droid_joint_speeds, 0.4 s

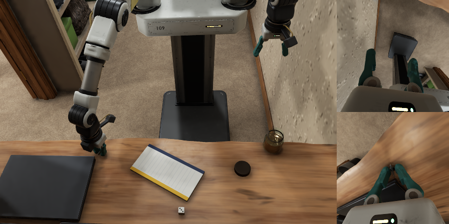R joints 9 78 -12 56 16 47 -2, 565 -314 758, 0 0 -100, 36 93 0, 11. L joints 13 3 -1 131 0 46 -15, 351 253 1003, 0 0 -100, 0 -100 0, 72. Torso joints 670. Camera 1083 35 1590, -64 -11 -76, -7 99 -9

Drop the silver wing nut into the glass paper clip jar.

[0.01, -0.12, 0.03, 0.14, 0.00, -0.04, -0.07, 1.00, 0.00, 0.00, 0.00, 0.00, 0.00, 0.00, 0.00, 0.00, 0.000]
